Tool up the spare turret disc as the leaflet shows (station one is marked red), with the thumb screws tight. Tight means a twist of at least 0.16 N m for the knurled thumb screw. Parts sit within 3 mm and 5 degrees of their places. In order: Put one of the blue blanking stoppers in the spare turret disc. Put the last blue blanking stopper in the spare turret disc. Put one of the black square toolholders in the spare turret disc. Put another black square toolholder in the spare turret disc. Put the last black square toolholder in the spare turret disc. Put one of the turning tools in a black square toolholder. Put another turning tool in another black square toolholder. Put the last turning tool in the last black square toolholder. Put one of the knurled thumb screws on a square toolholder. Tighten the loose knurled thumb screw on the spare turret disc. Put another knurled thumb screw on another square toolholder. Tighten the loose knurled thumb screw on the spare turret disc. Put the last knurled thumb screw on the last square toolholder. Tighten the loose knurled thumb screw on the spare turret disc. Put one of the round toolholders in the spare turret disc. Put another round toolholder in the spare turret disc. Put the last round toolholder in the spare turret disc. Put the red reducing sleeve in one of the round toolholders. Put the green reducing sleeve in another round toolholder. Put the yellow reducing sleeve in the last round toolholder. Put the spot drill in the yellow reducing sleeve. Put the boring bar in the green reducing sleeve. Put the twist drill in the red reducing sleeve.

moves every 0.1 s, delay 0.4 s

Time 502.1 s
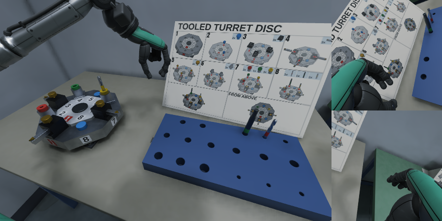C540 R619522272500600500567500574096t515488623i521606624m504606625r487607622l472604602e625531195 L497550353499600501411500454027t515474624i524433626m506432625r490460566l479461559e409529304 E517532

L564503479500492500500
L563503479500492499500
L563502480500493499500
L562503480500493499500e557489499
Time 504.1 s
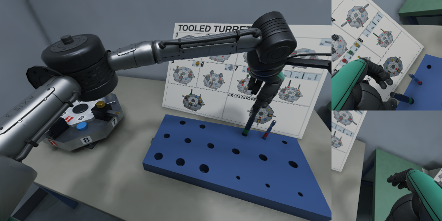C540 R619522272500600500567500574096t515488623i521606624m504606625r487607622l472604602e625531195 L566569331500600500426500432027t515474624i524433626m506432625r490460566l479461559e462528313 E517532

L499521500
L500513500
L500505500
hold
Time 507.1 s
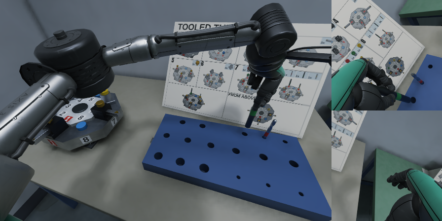C540 R619522272500600500567500574096t515488623i521606624m504606625r487607622l472604602e624531195 L562560332500600501426500432005t516464624i524447625m506441625r490459557l478459552e457522313 E517532

L433485521500497500500e444503489
L433485521499497500500
L432485522499497500500
L432485522500497501500
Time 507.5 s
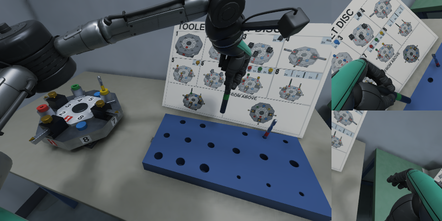C540 R619522272500600500567500574096t515488623i521606624m504606625r487607622l472604602e625531195 L537551340501600501430501429005t515464624i523448625m506441626r490459556l478458551e434521312 E517532

L432485522500497501500e458504478
L433485522500497500500e464503478
L433484522500497500500e467504477
L433485521500497500500i499504499m499511495e472505479
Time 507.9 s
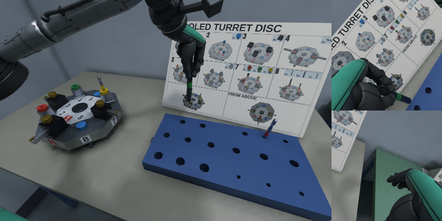C540 R619522272500600500567500574096t515488623i521606624m504606625r487607622l472604602e624531195 L510545348501600501433502426005t515464624i523448625m506441626r490457556l478458551e413524305 E517532

L433484521500497500500e476504480
L433485522500497500500e482503482
L433484522500497501500e485502485
L434484522500497501500e490500488
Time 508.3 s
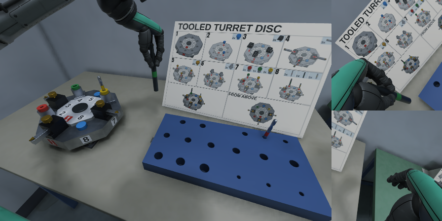C540 R619522272500600500567500574096t515488623i521606624m504606625r487607622l472604602e625531195 L483540357501600502436502424005t515464624i523448625m506441626r490457556l478458551e399526296 E517532

L434484521500496500500
L434485521500496500500
L434484521501497500500
L434485521501497500500
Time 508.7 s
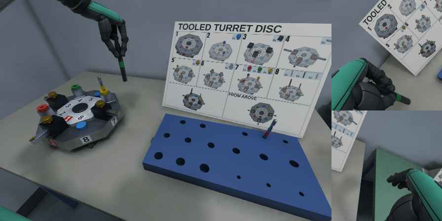C540 R619522272500600500567500574096t515488623i521606624m504606625r487607622l472604602e625531195 L455534366501600502439502421005t515464624i523447625m505441626r490457556l478458551e393527290 E517532

L434486521501497500500
L435494521500497501500t499486495
L438506521500496501500e512489508
L453528516
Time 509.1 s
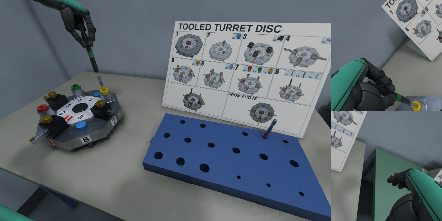C540 R619522272500600500567500574096t515488623i521606624m504606625r487607622l472604602e625531195 L428528375502600502443503418005t515464624i523447625m505441626r490457556l478458551e392526289 E517532

L470544510
L486546505
L496535502
L501518500501500500500
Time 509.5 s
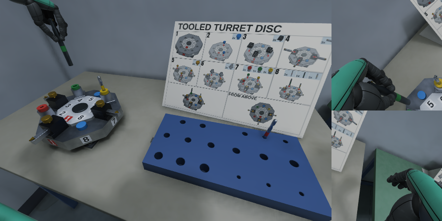C540 R619522272500600500567500574096t515488623i521606624m504606625r487607622l472604602e625531195 L403528383503600502447503416005t515464624i523447625m505441626r490457556l478458551e396523292 E517532

hold
Li500503498m501512494
hold
hold
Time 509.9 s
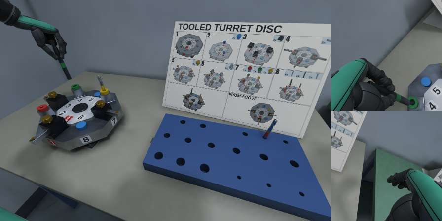C540 R619522272500600500567500574096t515488623i521606624m504606625r487607622l472604602e625531195 L397545385502600502447503415005t515464624i523447625m505441626r490457556l478458551e392529289 E517532

L500501499501500500500
L501503498503500501500
L502504498505500501500i499502500m498511494
L502504498504500501500
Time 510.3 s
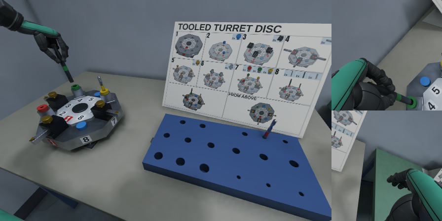C540 R619522272500600500567500574096t515488623i521606624m504606625r487607622l472604602e625531195 L397545385502600503447504415005t515464624i524448624m507441626r490457556l478458551e391529289 E517532

L502505498m499512494
L501505499
L501505500
L500505500
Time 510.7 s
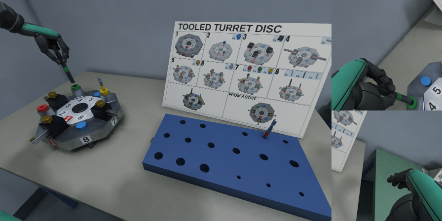C540 R619522272500600500567500574096t515488623i521606624m504606625r487607622l472604602e625531195 L398547385501600508447507416006t515464624i524448625m506440626r490457556l478458551e389531285 E517532

L500505499
L499505499
L500505499
L500505500
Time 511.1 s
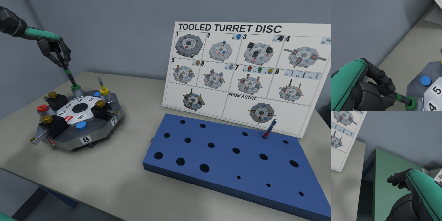C540 R619522272500600500567500574096t515488623i521606624m504606625r487607622l472604602e625531195 L398549385500600508447507416006t515464624i524448625m507440625r490457556l478458551e388532284 E517532

L500505500
L500504500
L501504499
L501505499
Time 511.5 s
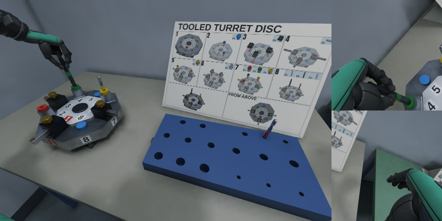C540 R619522272500600500567500574096t515488623i521606624m504606625r487607622l472604602e625531195 L398552384500600508447507416006t515464624i524448625m507440625r490457556l478458551e387533283 E517532

L500505499
L499505500
L500504500
L500505500
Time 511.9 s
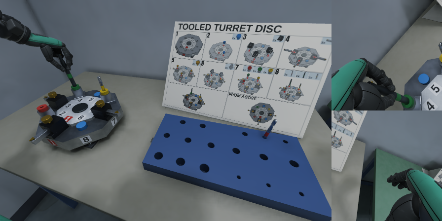C540 R619522272500600500567500574096t515488623i521606624m504606625r487607622l472604602e625531195 L398554384500600508447507416006t515464624i524448625m507440625r490457556l478458551e387533283 E517532

L500505499
L500505499t500486495i499501499m498513493
L500505499
L501505500
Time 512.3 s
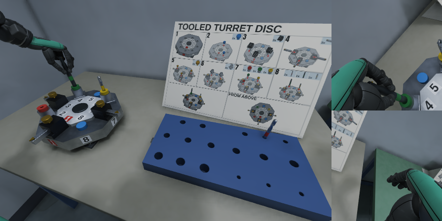C540 R619522272500600500567500574096t515488623i521606624m504606625r487607622l472604602e625531195 L398557384500600508447507416006t515464624i524448625m507440625r490457556l478458551e386534282 E517532

L500505500
L500504500
L500505499
L500505499
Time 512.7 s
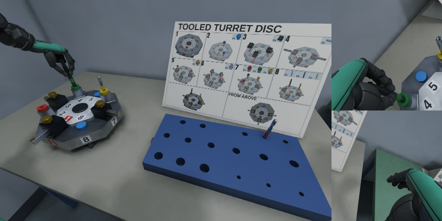C540 R619522272500600500567500574096t515488623i521606624m504606625r487607622l472604602e625531195 L398559384500600508447507416005t515464624i523447625m505441625r490457556l478458551e386535281 E517532

L500505499
L500504500
L500506500
L500499500
